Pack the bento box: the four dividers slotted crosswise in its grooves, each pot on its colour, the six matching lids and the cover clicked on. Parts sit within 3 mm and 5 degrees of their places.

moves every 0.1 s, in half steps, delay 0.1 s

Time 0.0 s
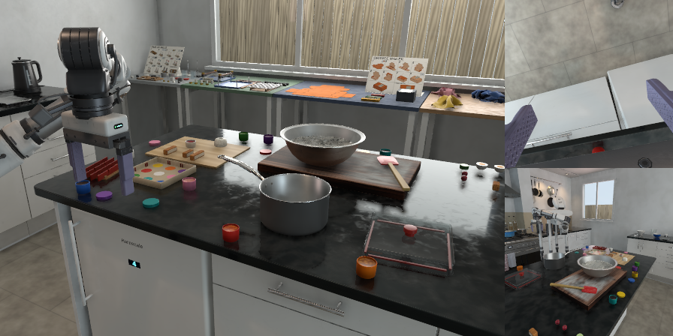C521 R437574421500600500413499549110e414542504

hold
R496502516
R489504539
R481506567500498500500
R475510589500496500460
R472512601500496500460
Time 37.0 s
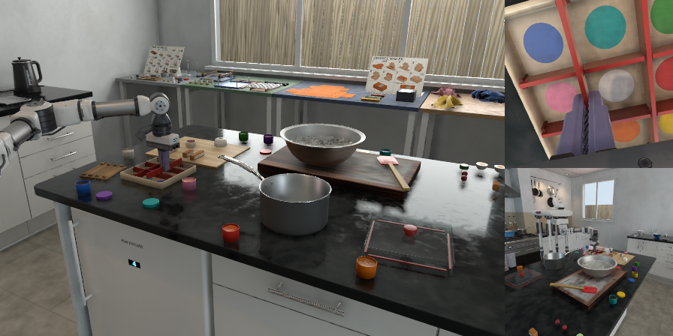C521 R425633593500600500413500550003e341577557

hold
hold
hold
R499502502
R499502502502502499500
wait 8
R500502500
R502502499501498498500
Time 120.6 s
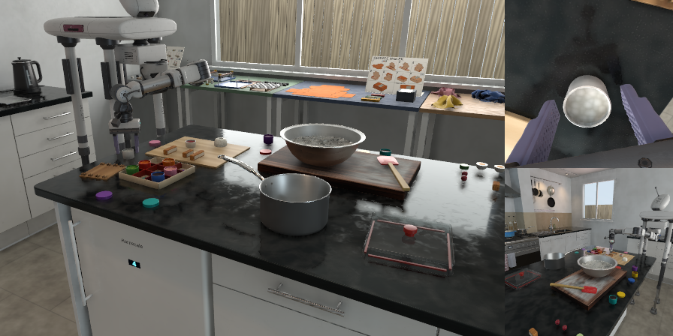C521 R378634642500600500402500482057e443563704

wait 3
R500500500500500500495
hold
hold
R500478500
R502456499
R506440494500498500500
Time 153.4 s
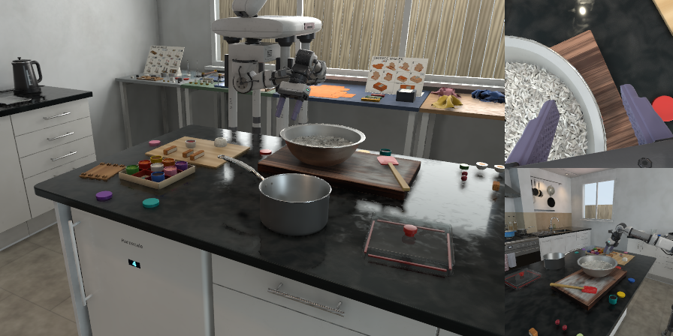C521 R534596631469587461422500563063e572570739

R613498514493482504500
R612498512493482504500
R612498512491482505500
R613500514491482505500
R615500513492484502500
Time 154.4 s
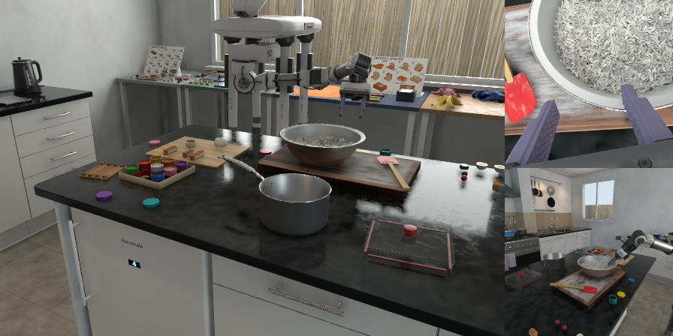C521 R595596638477577441407500536063e578578754

R606538512492484502500
R600552511494486502500
R591564510494488502500
R578570508494488500500
R552568505496488499500
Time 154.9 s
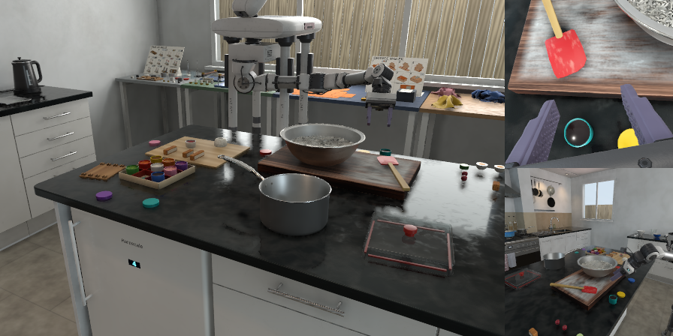C521 R623607641484573433403499523063e577584750

R528556502496492499500
R511532501
hold
hold
hold
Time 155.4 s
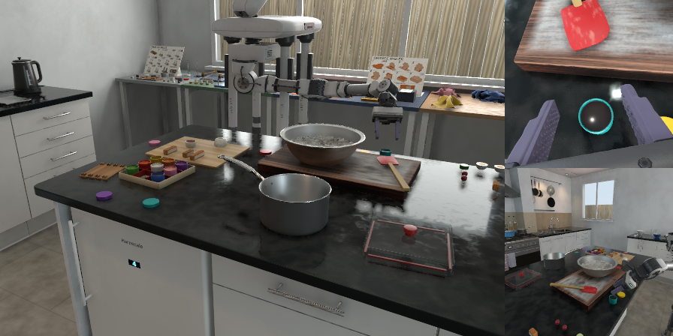C521 R631619642488571430402500518063e577590749

hold
R501518498
R500538494
R500550494
R499550498
R500542500
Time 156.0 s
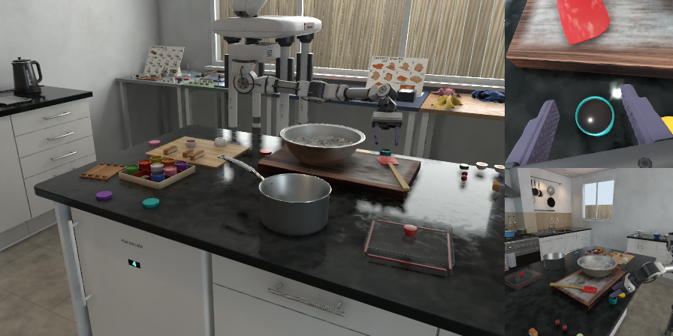C521 R631625641488571430402500518063e577593748

R500532500
R500516500
hold
hold
R500500500500500500476
hold
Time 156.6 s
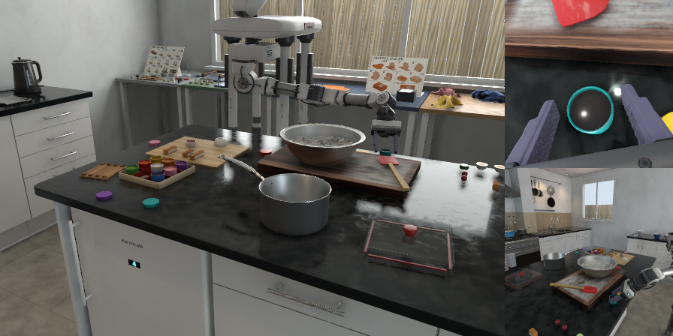C521 R631632641488571430402500518063e576596748

hold
hold
hold
hold
hold
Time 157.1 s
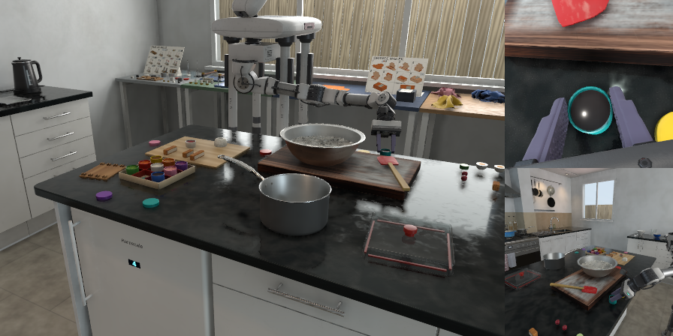C521 R631632641488571430402500518041e576596748

hold
R500500500500500500496
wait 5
R500478500500498500505
R500454500
R498426501500498500500
R491408497500498500500
R470402492500496500500
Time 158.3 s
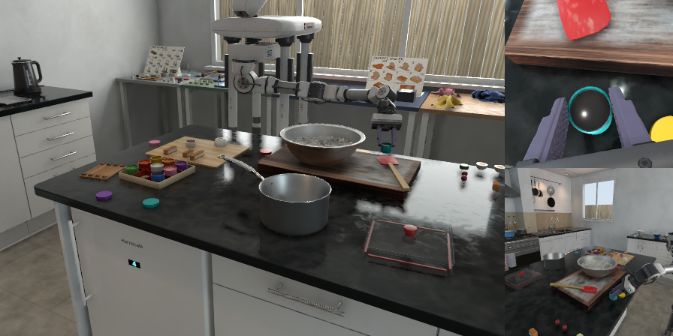C521 R631623641489571430401500516041e577592749

R450408486500496500500
R433416481500496500500
R422424478500496500500
R413436476500496500500
R406446474498496501500
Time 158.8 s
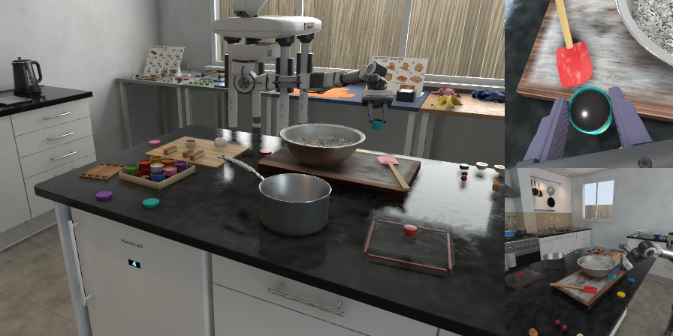C521 R616599637492571430401500512041e579581755

R402460474498496501500
R399474472500496500500
R394488470501496502500
R393496470501494502500
R393498470500494500500
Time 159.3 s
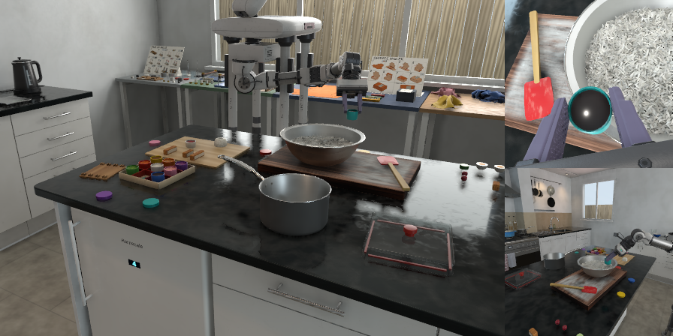C521 R590590630495571429400500508041e579574757

R393498470500496500500
R393500472500496500500e488466474
R393500472500494500500
R395498471498494501500
R393500470498494501500
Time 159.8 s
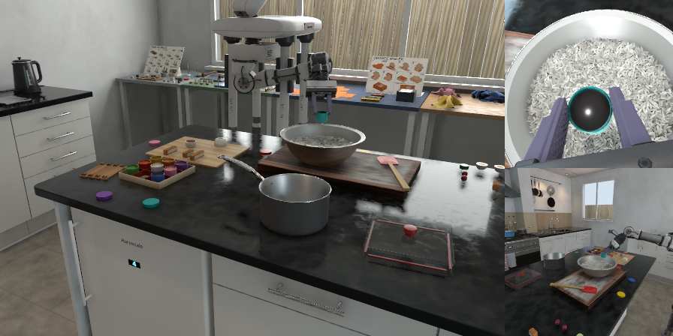C521 R561590622499571429400501502041e576566751

R393500470500494500500
R393500470500494500500
R395500471501494502500
R395500471501496502500
R395502471500496500500
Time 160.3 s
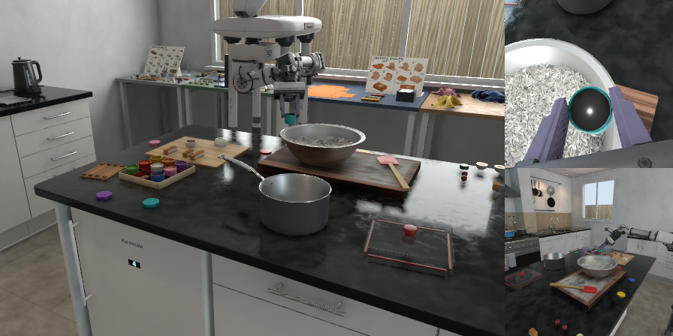C521 R532590614503570429400500497041e568559738

R393506472500494500500
R393512472500494500500
R395516471500494500500
R397522471500494500500
R395524471500494500500
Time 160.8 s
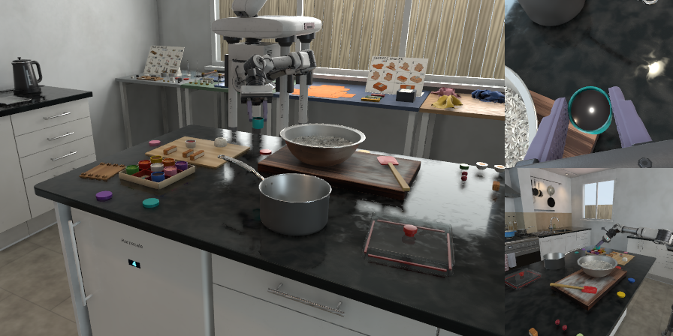C521 R503593606506571430400500491041e555555719

R398526473500494500500
R398526473500496500500
R396526473500496500500
R396526473500494500500
R396528473500494500500
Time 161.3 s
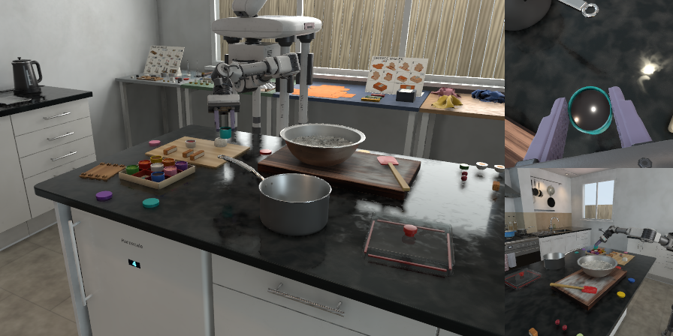C521 R475599599510571430401500486041e535557702

R397526471498496501500
R398528473498496501500
R398526473500494500500
R396526473
R396526473500496500500
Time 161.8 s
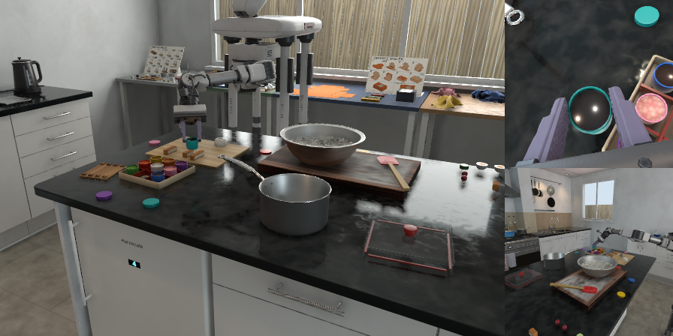C521 R447607591514571431402500481041e509563690

R398528473500496500500
R399528472498496501500
R404526473498496499500
R413526474
R436530482500498500500
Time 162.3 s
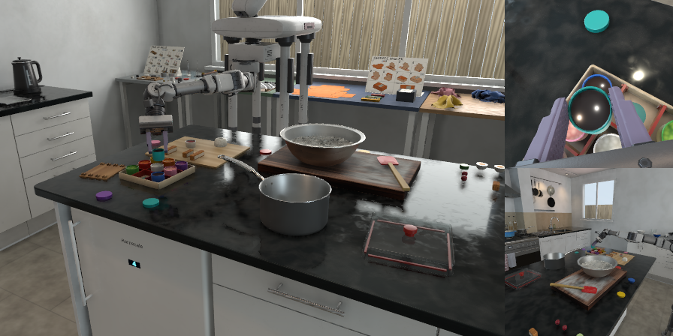C521 R419614584517571431403500477041e475572687

R464534490
R486524494
hold
hold
hold
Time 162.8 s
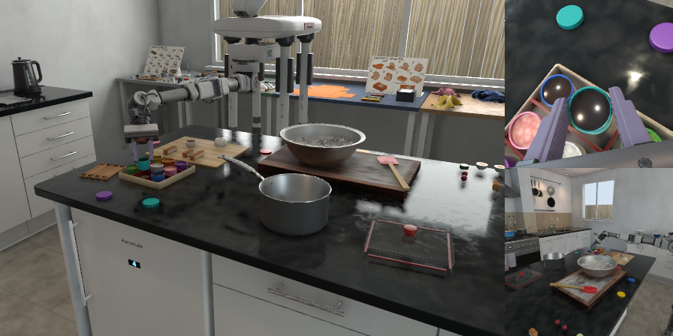C521 R410620581517570431403500476041e456579692

hold
R502516499500498500500
R501532498
R499542498500498500500
R500538500
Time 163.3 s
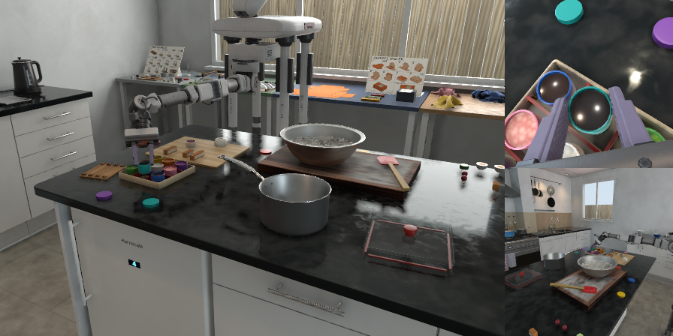C521 R410624581518570431403500475041e456581692

R502530499
R502518499500500500522
R500510500
hold
hold
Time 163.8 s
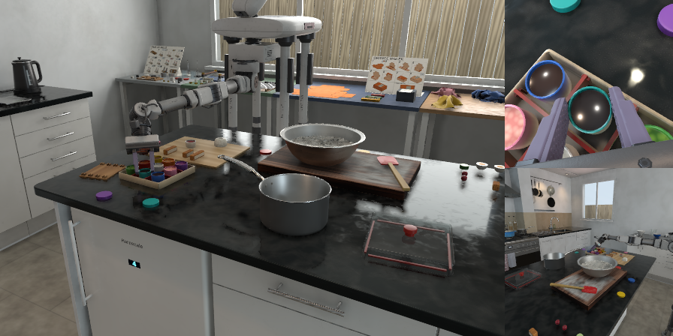C521 R410630581518570431403500475041e455585692

hold
hold
hold
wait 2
R501476502500498500504
R507454502
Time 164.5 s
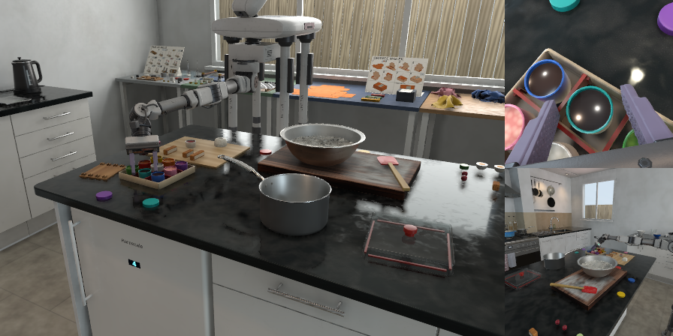C521 R410630581518570431403500475063e455585693

R531454512502494501500
R561468523505488503500
R586476534507484502500
R599478543509482503500
R604478546509482503500
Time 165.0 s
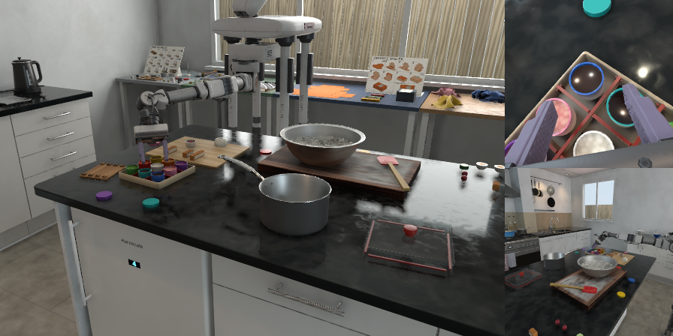C521 R421621585523573435406500467067e472576687

R606478545509480503500
R606478545510478505500
R604480548510478505500
R604480548510476505500
R604480548512476505500
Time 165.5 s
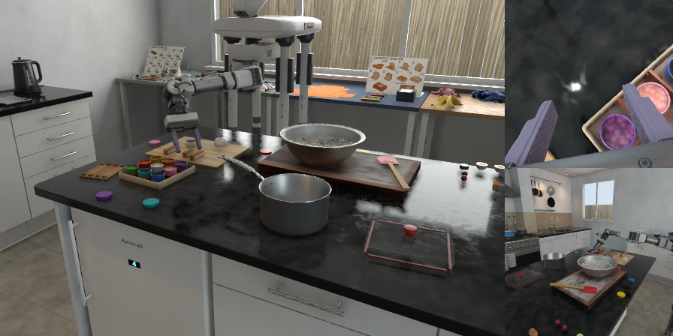C521 R449615598530578446413500450067e501567688

R604478548512476507500
R604478548511474507500
R604480546509474508500
R602480546509474508500
R602480546509474510500
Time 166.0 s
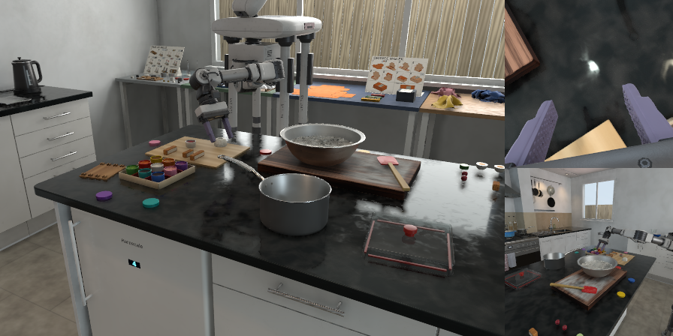C521 R477610610536585461426500432067e523561694

R602480546509474510500
R604480546509474510500
R602480546509474510500
R601478544507474510500
R601480544507474510500
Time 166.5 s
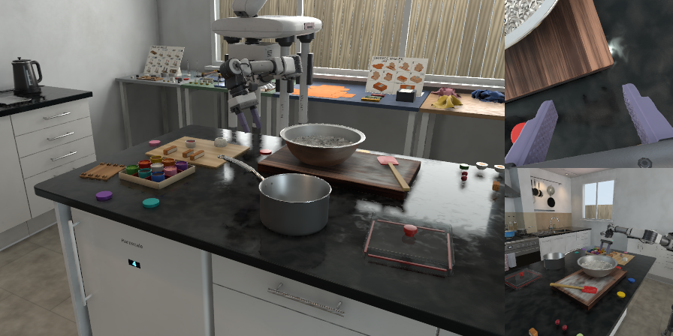C521 R505604623535590476445500417067e542558706

R601482542507472510500
R601484542505472511500
R602486540505474511500
R604492539505474511500
R604496539504474511500
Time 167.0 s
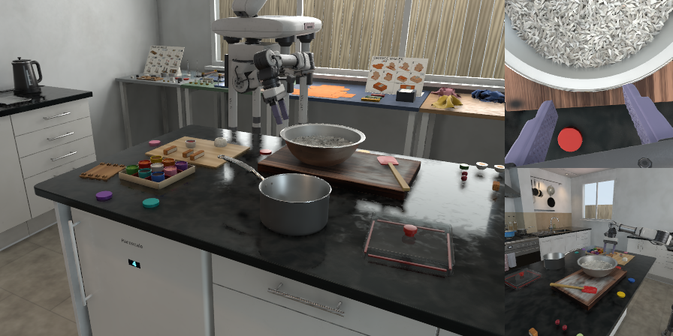C521 R532599634530595489467500406067e556557720

R603500537504474511500
R603500535502476512500
R602500534501476510500
R604502533501476510500
R604504531502476512500
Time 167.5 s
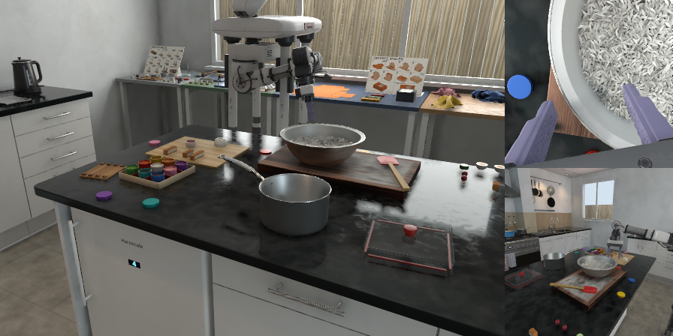C521 R560599644521598498490500400067e566559733

R606504530501476510500
R605508529501478510500
R602520525499478509500
R599536522499478509500
R589556519499480509500
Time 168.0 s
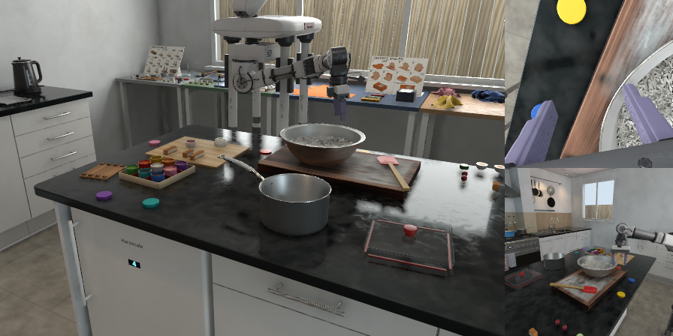C521 R589601652510599501512500401067e570563739

R580570515499480509500
R575578513498482507500
R570576510498484507500
R557564508497486505500
R544546506497490503500
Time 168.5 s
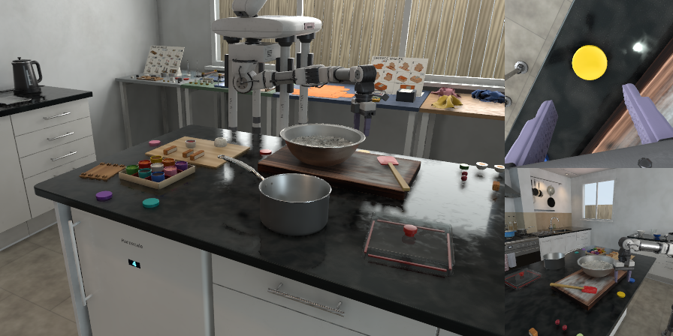C521 R612621656501600501531501405067e572575736

R524524503
R506508500500498500500
hold
hold
R493516498
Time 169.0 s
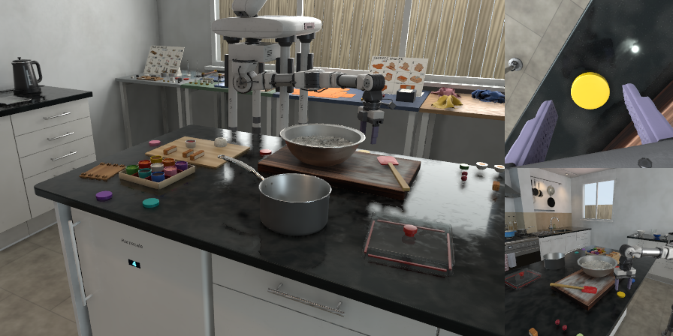C521 R616626657500600500534500406067e571576735

R484534495
R484546495
R491546497
R496540499
R498532501
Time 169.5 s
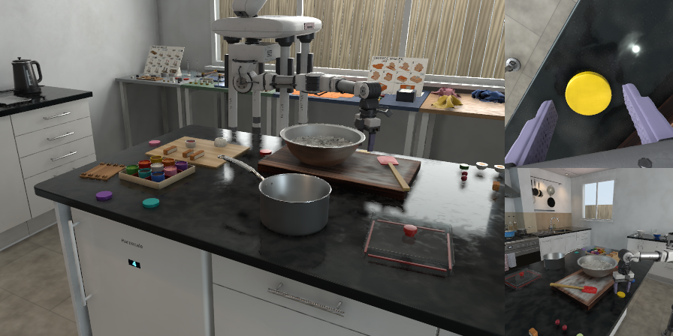C521 R614634656500600500534500406067e572581736

R500518500
hold
R500500500
R500500500500500500460
R500500500500500500460
R500500500500500500460
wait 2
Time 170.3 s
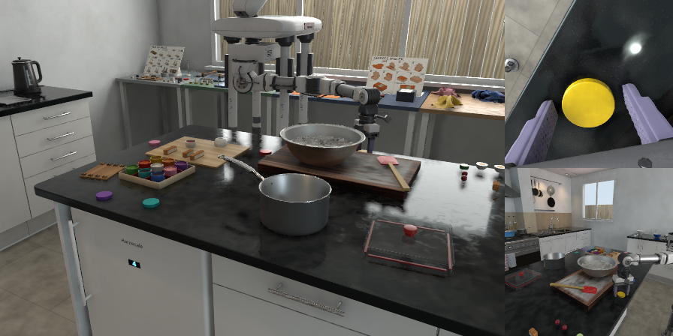C521 R613639656500600500534500406067e573583737

R500500500500500500460
R500500500500500500490
R500500500500500500490
R500500500500500500490
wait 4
R500478500
R498454501
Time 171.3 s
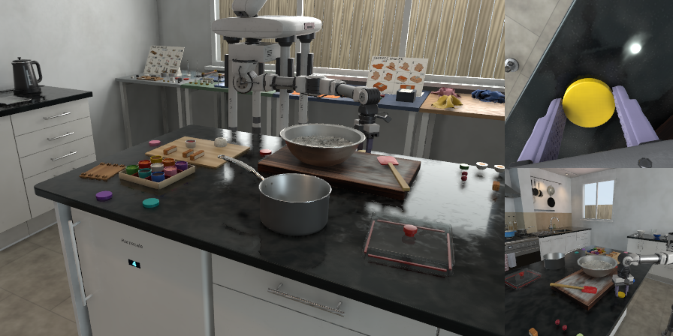C521 R613638656500600500534500406048e573583737

R496428501
R490412503
R470406505
R447408510501502502500
R433412512
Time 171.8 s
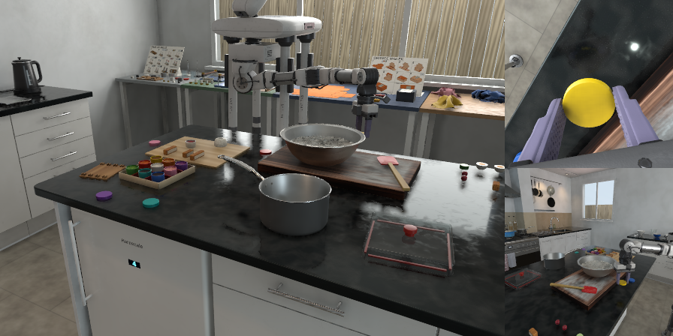C521 R609617657500600500534500406048e572573738

R424420511499502502500
R415430509
R407444510
R397462504501502502500e498468520
R392480502e496470516
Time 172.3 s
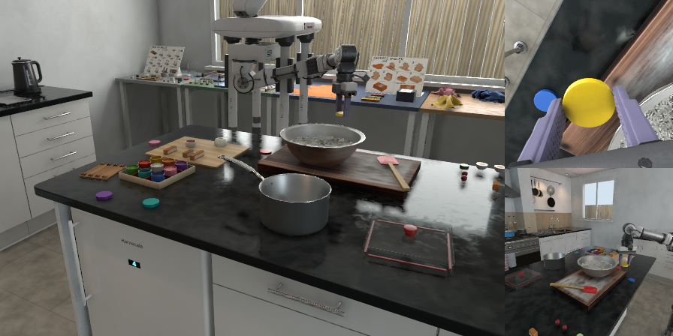C521 R586598660499600499533499406048e574563747

R389492498499502504500e496480507
R388498495e495488497
R386500491e493494485
R388500488501502502500
R389502486
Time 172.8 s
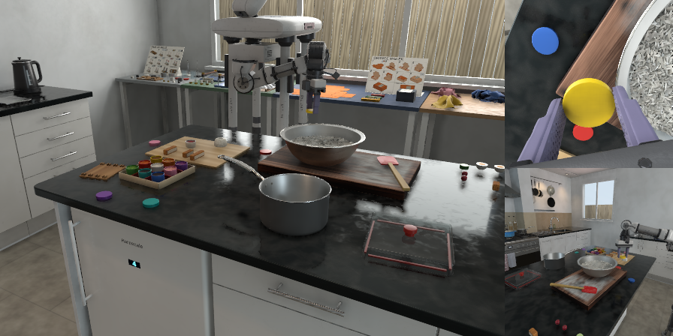C521 R556597659498600499532500405048e572558748

R390502481499502502500
R389502480499502504500
R390506477499502504500
R392510475
R394514474499502502500
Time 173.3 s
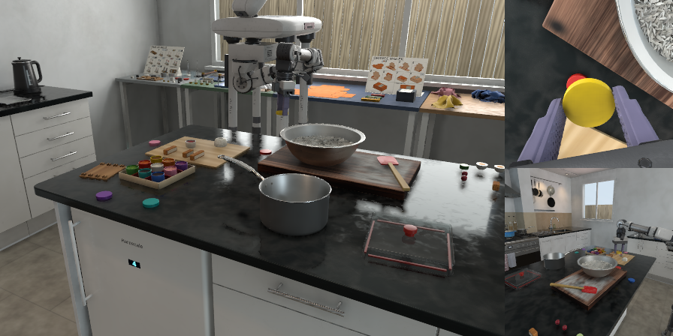C521 R526598653496600499530500405048e567555737

R395518471
R394522470501502502500
R396522467499502502500e455510434
R398524466499502502500e451514436
R398524466
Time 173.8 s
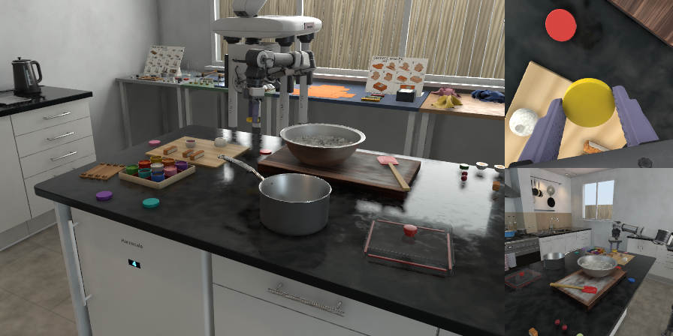C521 R498603645494600498529500404048e556556720

R395522465499502502500
R397522465
R399524464499502502500
R398524462
R397522463499502502500
